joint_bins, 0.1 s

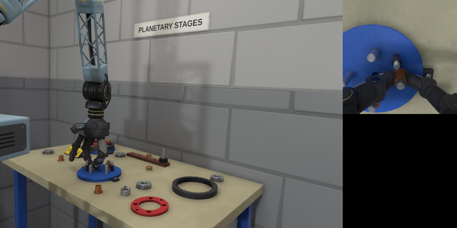R joints 9 38 10 126 -11 17 -63, 573 4 40, 0 5 -100, 32 95 5, 16, tips 0 -20 176, 30 99 175, 0 19 178, -30 96 176. Torso joints 582. Base. Camera -239 -569 348, 94 31 -11, 32 -95 5

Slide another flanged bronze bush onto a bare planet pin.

128 128 128 128 128 128 128 34 128 126 128 128 128 128 128 130 129 128 128 128 128 128 128 128
